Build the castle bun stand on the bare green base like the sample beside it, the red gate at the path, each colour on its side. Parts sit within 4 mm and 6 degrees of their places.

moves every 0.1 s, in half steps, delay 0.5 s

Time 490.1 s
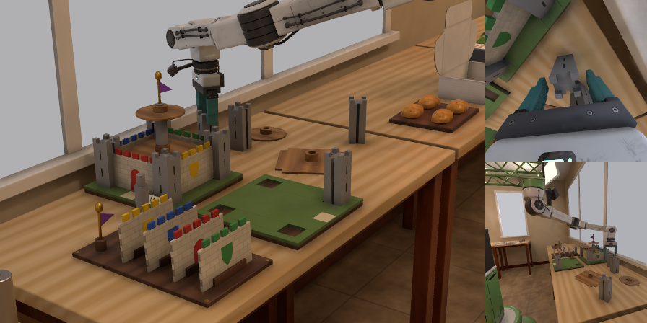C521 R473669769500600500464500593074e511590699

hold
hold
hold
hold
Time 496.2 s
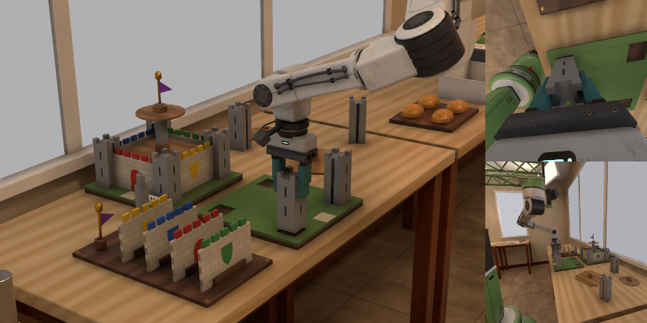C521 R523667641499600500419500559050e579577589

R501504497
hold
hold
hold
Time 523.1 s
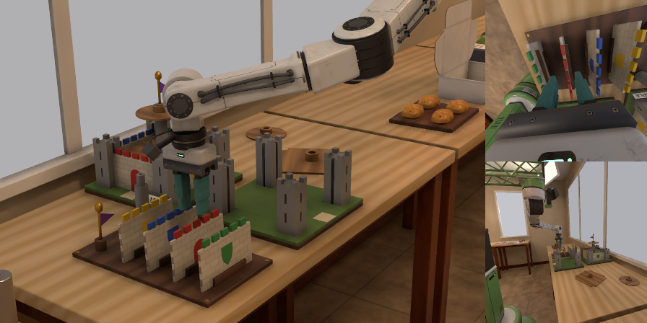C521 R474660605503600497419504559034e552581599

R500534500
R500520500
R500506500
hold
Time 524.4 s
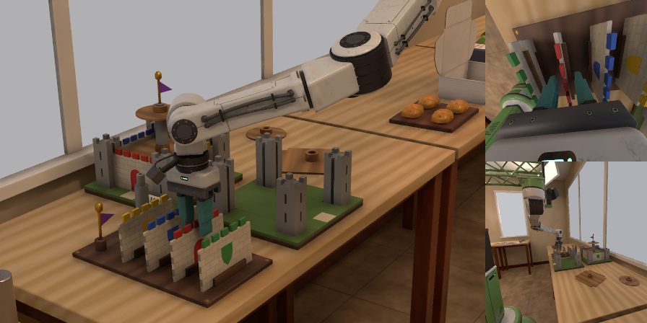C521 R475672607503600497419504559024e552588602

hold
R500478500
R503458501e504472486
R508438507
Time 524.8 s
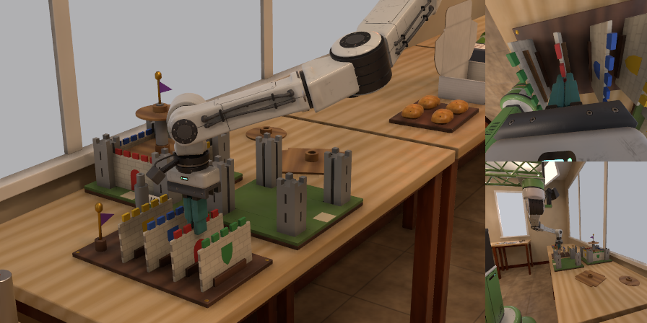C521 R476672607503600497419504559005e552588602

R520426516
R539414533
R558410548503500501500
R568412558e551450468
R573416563
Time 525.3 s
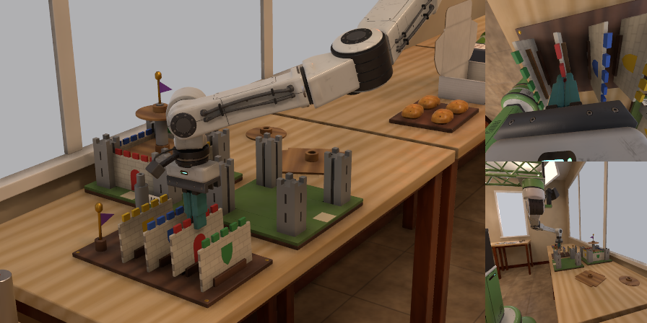C521 R476668607503600497419504559005e552585601

R579428569
R585440572502500499500
R591458578503500501500
R595474582e541488487
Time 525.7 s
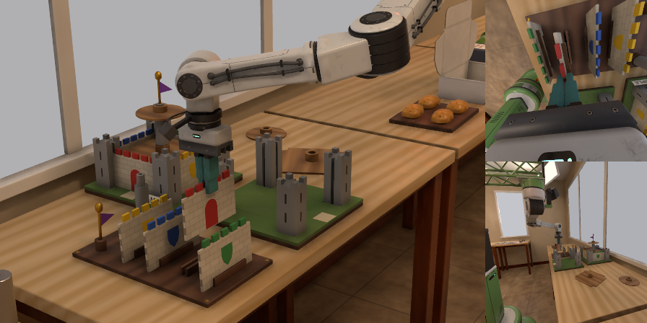C521 R485648615502600498419503559005e563574593

R598486583
R598490583502500499500
R595494582503500501500
R590498581
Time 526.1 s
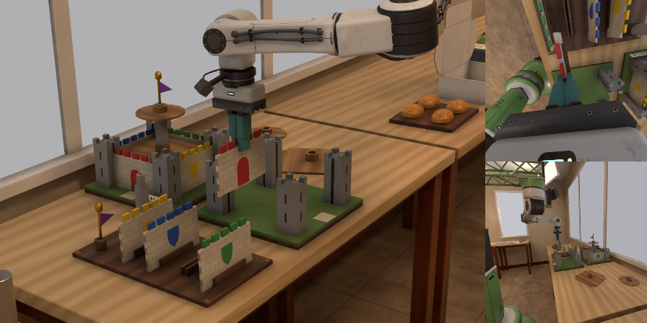C521 R500635628502600498419503559005e571568589

R575508566
R555520550
R531532528
R511536512
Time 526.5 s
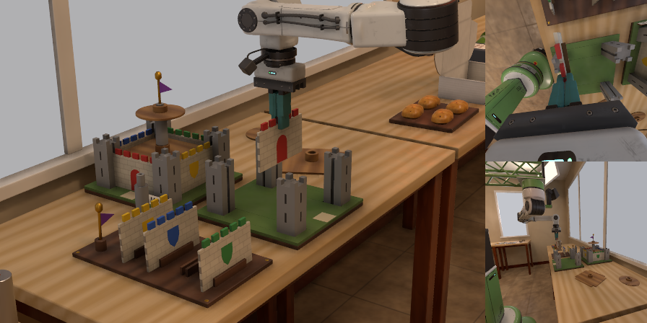C521 R523631647501600499419501559005e579568587

R502524504
R500508500
hold
hold
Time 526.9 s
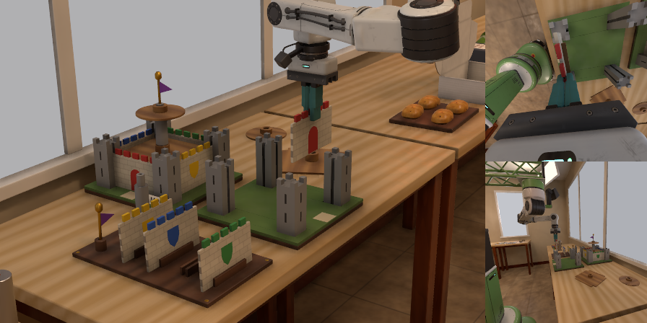C521 R536633659500600499419501559005e578572588

hold
hold
hold
R500500500
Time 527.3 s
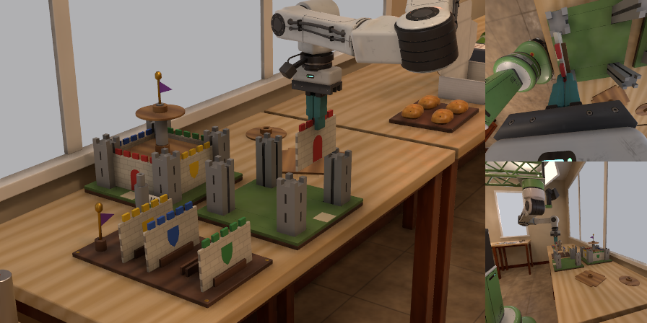C521 R537638660501600500419501559005e578575589

R498504501
R498508501
R500510500
R500510500
R500510500
R500510500
R500510500
R500510500
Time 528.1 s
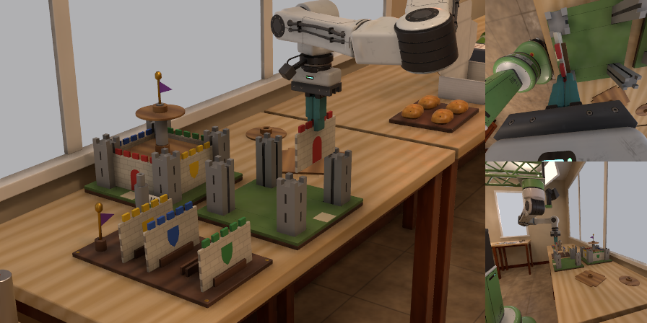C521 R537639660501600500419501559005e577576589

R500510500
R501512502
R501510502
R500506500
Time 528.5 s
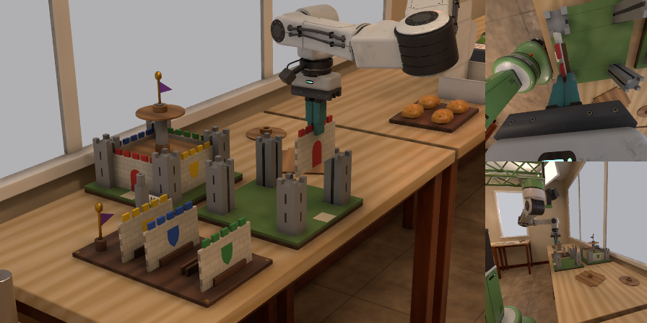C521 R537641660501600500419501559005e578577589

hold
R500500500501500502500
hold
hold
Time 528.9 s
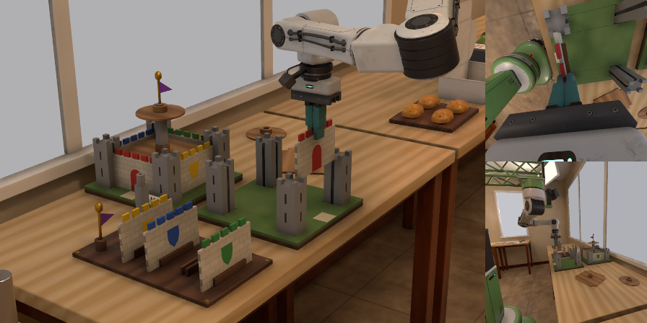C521 R537644660501600500419501559005e578579589

R500516500
R500536500
R500554500
R500560500
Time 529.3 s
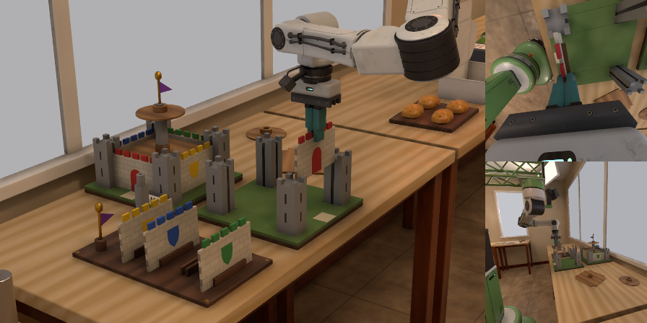C521 R537645660500600500419500559005e578579589

R500564500
R500562500
R501556502
R500546500
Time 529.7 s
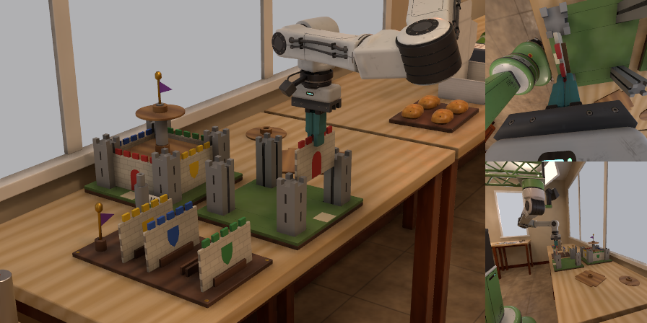C521 R537650660500600500419500559005e579583590

R500532500
R500520500
hold
R500502500
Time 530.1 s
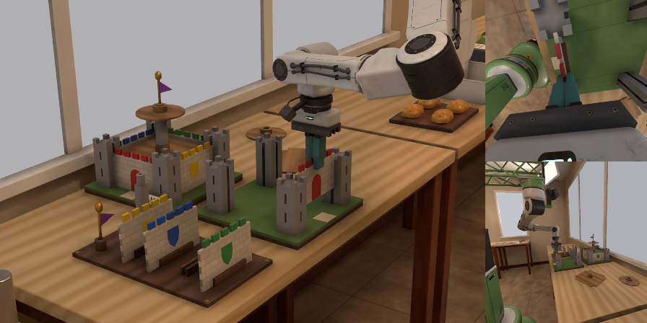C521 R537663660500600500419500559005e581589592

hold
hold
R500500500500500500517
hold
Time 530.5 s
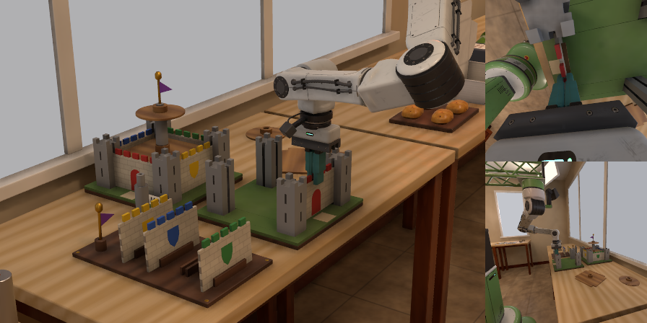C521 R537670661500600500419500559005e581592593

hold
hold
hold
hold
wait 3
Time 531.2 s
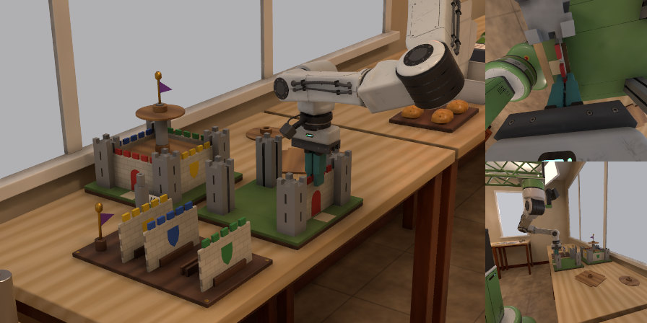C521 R537670660500600500419500559017e581592593

hold
R500480500
R500458500500500500512
R496440493
R489436483
R473446463499500498500
R456460440e513456486
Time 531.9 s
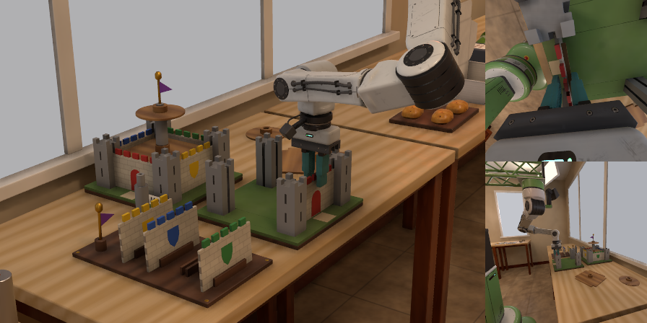C521 R537668661500600500419500559022e581591592

R438478420e516468491
R429490407499500498500
R425500400
R424504398
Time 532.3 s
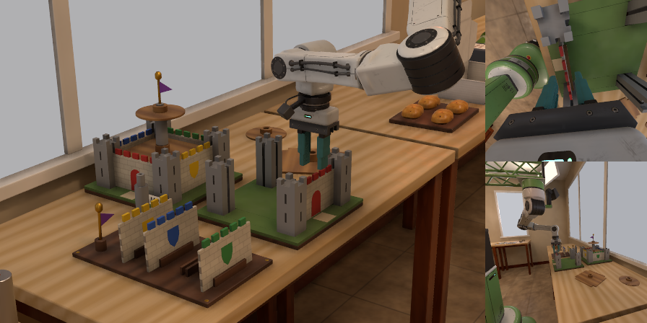C521 R535657658500600500419500559034e580585590

R425508400498500501500
R426514402497500499500
R426518402
R426518402
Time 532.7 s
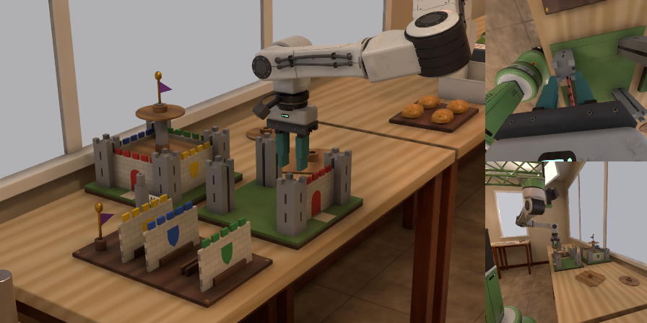C521 R520653637502600499419502559034e582576588

R430518406497500499500e452504512
R436516416e449502514
R449512437
R467508456
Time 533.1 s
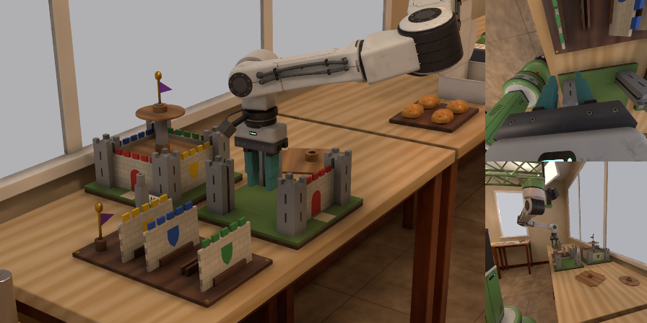C521 R506655619503600499419503559034e579576589

R484506479
R494502494
hold
hold
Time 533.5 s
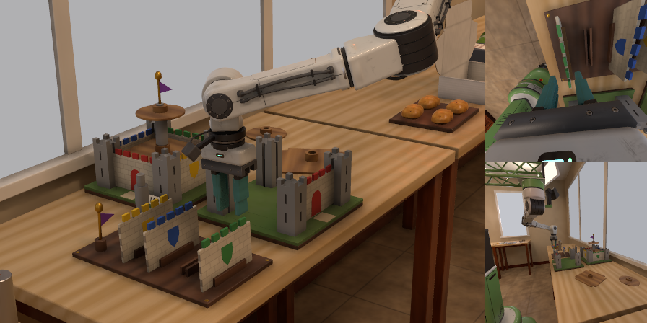C521 R490659598503600498419504559034e567577592

hold
hold
hold
R503514505
R507528508
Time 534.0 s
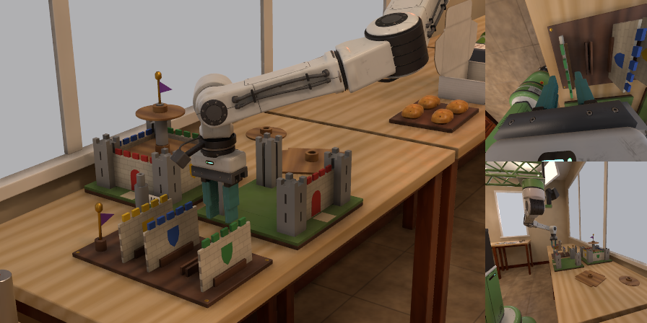C521 R488660595503600498419504559034e566578593

R506538506
R504540503
R501540502
R500534500
R500520500
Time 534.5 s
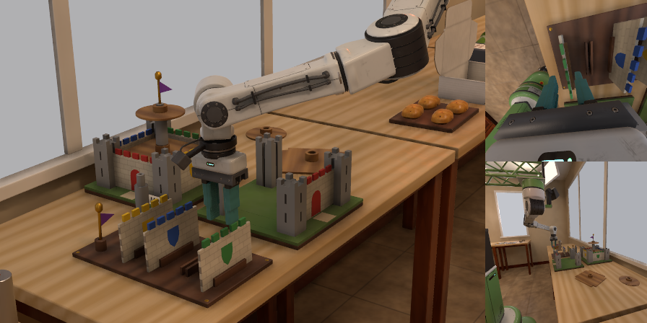C521 R489663596503600498419504559034e566580593

R500506500
hold
R500498500500500500466
hold
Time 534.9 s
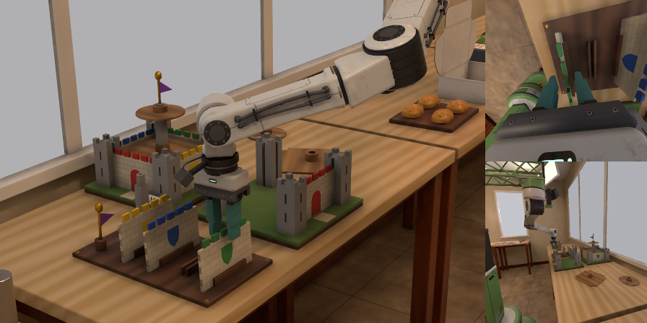C521 R489671596503600498419504559034e565585595

hold
hold
hold
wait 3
R501500502
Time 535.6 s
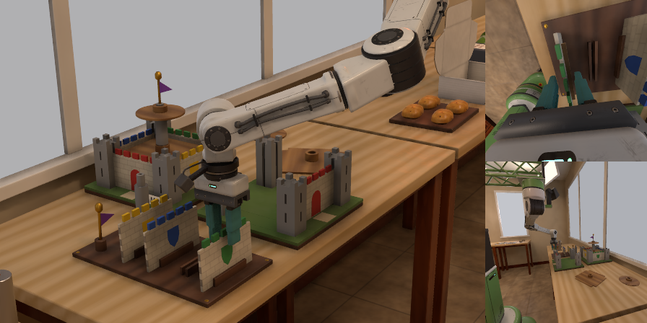C521 R489672596503600498419504559029e565585595

hold
hold
R500500500
hold
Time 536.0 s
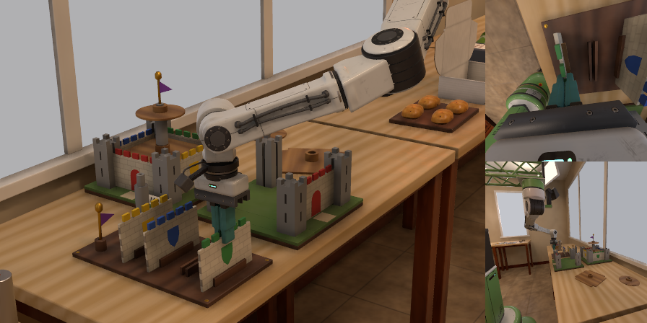C521 R489672596503600498419504559005e565585595

R500496500
R500480500e502482495
R501460502500498500500
R502444508500492500500
R502440520500482500500
R504444537500466500500
R505454552498450501500
R506458561498440501500e500480496
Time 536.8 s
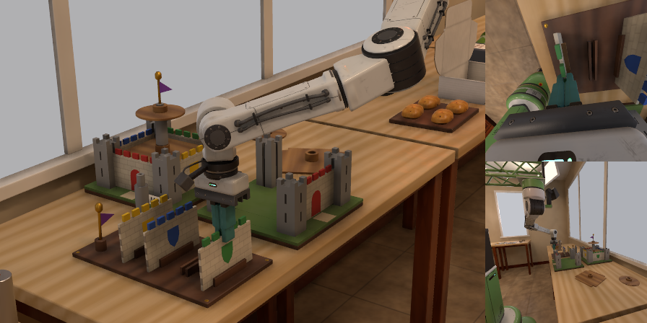C521 R489669597503600497419504559005e565582594

R507460567499434503500e496482497
R508462569501432502500e493484499
R508462569501432502500e496492500
R508460569500434500500e492496502
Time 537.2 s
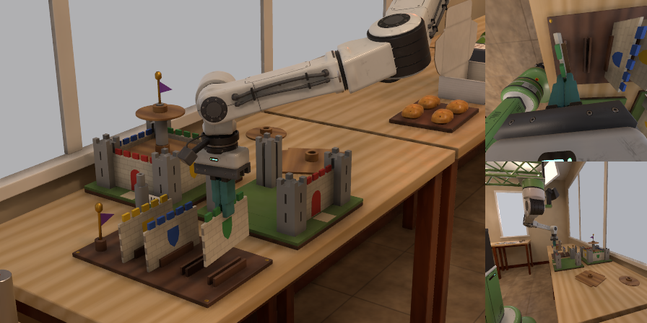C521 R490659601503600498412504547005e567578592

R508460569498434501500e486490503
R508460569498432501500
R508460569501432502500
R507462567501432502500
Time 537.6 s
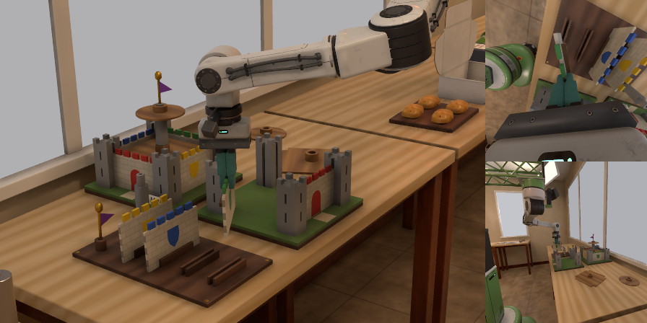C521 R491650614502600498400502502005e567574592

R507466567500432500500e474494510
R508470569500432500500
R507476567498434501500
R507484567498434501500
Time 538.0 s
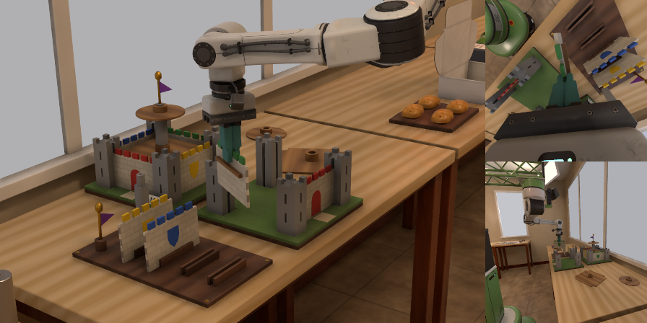C521 R493640631502600498414501449005e563572592

R506490570501432502500e467510518
R508494569501432502500e464512522
R508494569501432502500e463516525
R508494569501432502500e463514525
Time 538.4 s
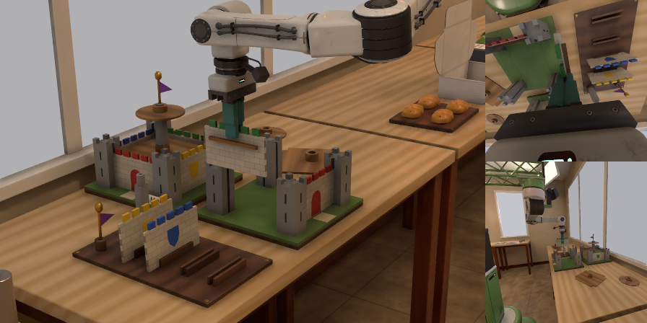C521 R494634646502600499449500414005e557572595

R508494569500432500500
R508494569500434500500
R507494567501434502500
R508496564501434502500
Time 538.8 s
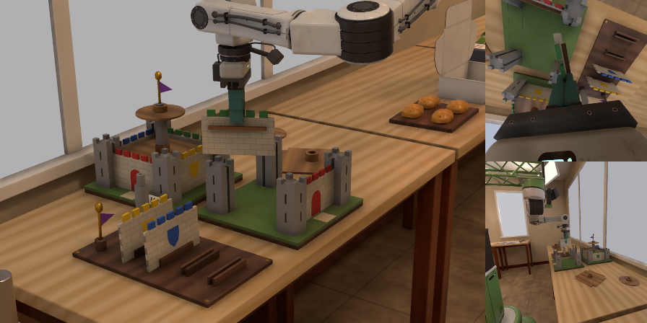C521 R496632658501600499490499401005e551574598

R507500562502438499500e463516536
R505508552500450500500e468514533
R504518537501462502500e481516524
R503532521501478502500
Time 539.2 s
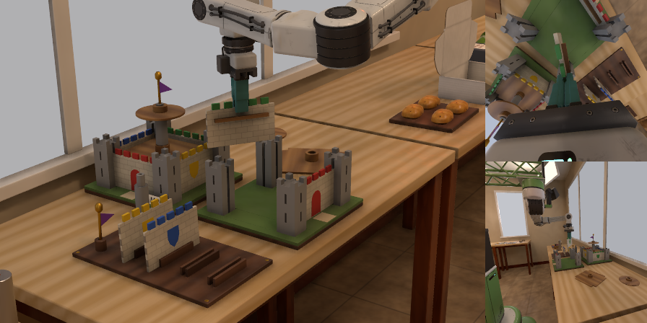C521 R497630675501600500544499410005e540578607

R502538508
R501526502500498500500
hold
hold
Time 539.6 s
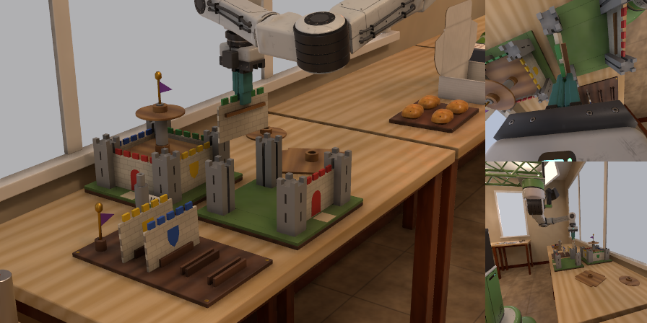C521 R499632687500600500576500435005e534582613

hold
hold
hold
hold
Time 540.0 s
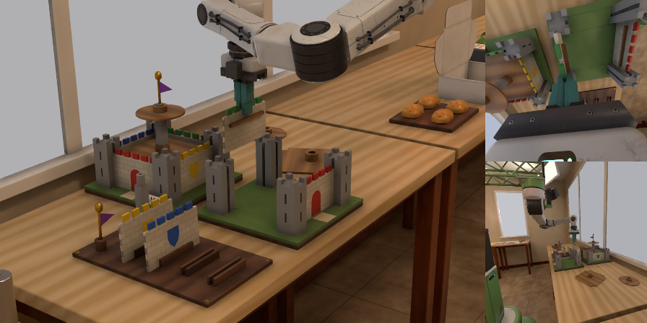C521 R499638689500600500580500441005e534585614

R502500499
R502504499
R502508499
R500510500
R500510500
R500510500
R502510499
R503510501
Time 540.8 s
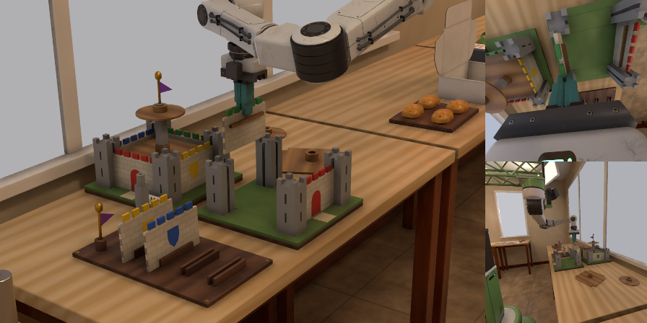C521 R499638689500600500580500440005e535586614

R501510502
R500510500
R500510500
R500510500
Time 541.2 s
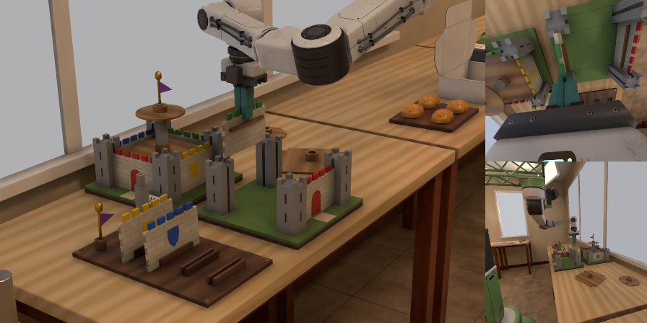C521 R499640688500600500580500440005e535587614

R500508500
hold
hold
hold
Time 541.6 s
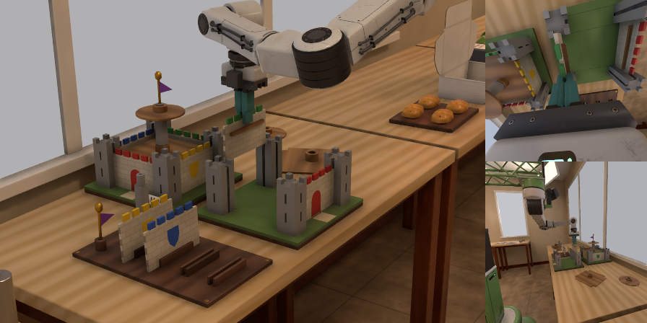C521 R499643688500600500580500440005e536589614

R500516500
R500536500
R500554500e509522504
R500560500e509524504
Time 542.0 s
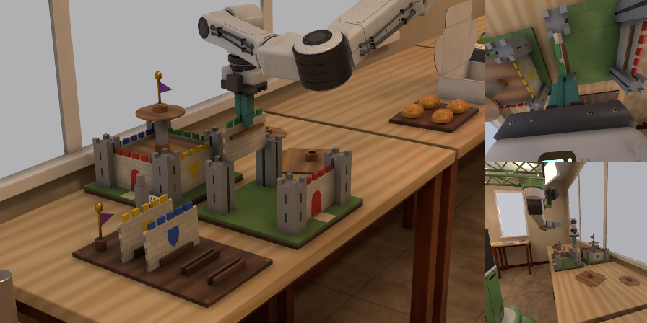C521 R499644688500600500580500440005e536589614

R500564500e510528506
R502562499
R502554499
R500546500
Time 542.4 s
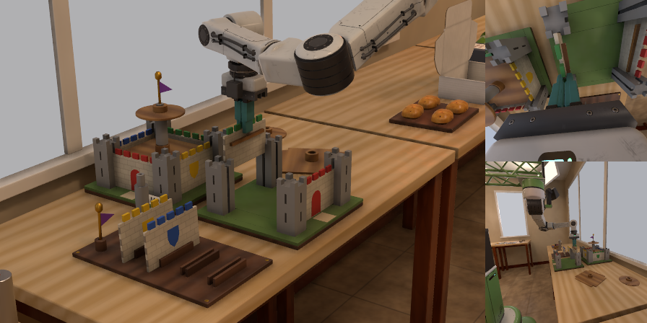C521 R499650689500600500580500440005e537592615

R500534500
R500520500
R500508500
hold
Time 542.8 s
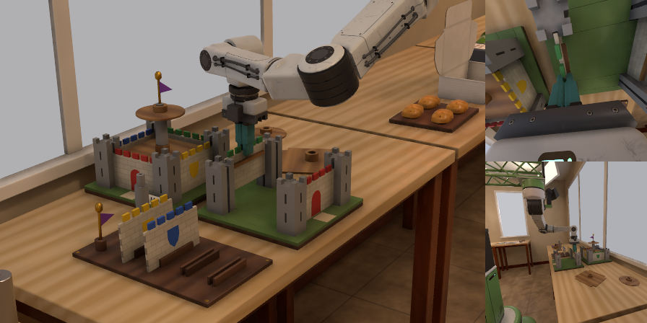C521 R499663688500600500580500440005e539597616

hold
R502500499500500500517
hold
hold
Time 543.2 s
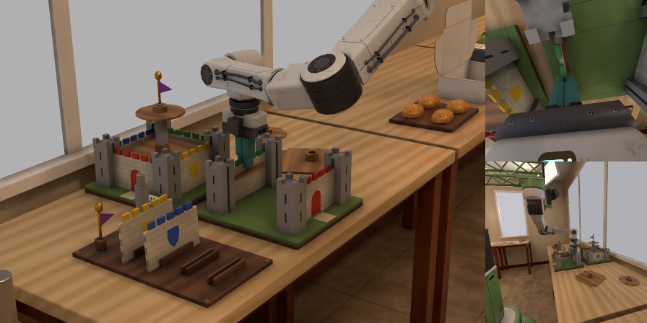C521 R499670688500600500580500440005e541601617

hold
hold
hold
hold
hold
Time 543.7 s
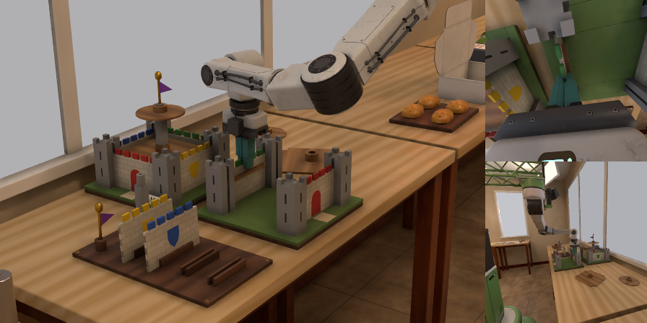C521 R499670688500600500580501440005e541601617

hold
hold
R500480500
R500460500500500500512e490478494
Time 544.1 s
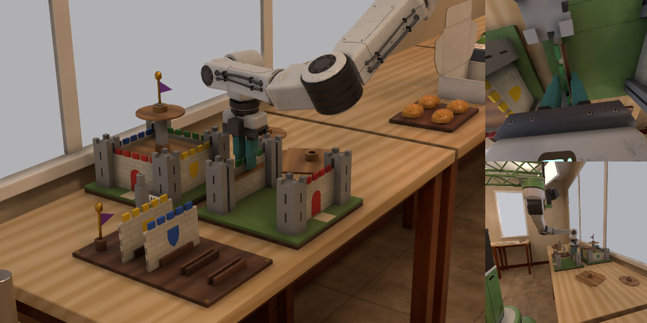C521 R499670688500600500580500440022e541601617

R497442495e490468490
R490438482e494466485
R480446459e504462475
R466460434499500498500
R454476411
R447488399499500498500
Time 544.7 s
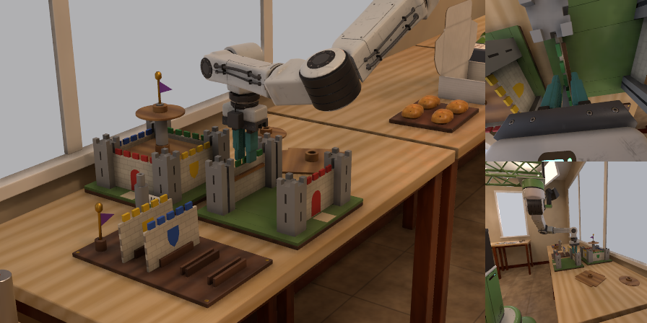C521 R499664688500600500580500440022e540599617

R451496402
R455498413e515480481
R465500432497500499500
R471504443
